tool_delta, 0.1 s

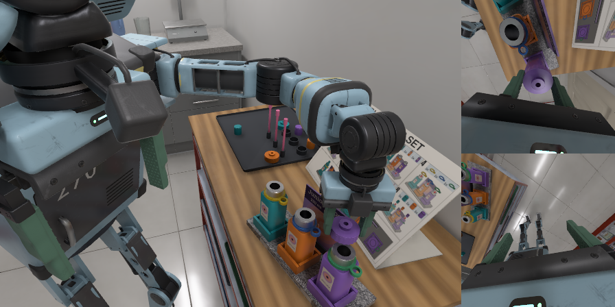R -113 200 193, 0 100 0, -48 0 -88, 110. L 210 448 382, 0 100 0, 99 0 -11, 54. Base. Camera 658, -1 57 82, 100 2 0

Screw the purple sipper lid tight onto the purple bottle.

R500500500 L497501500500500500490 B500500500
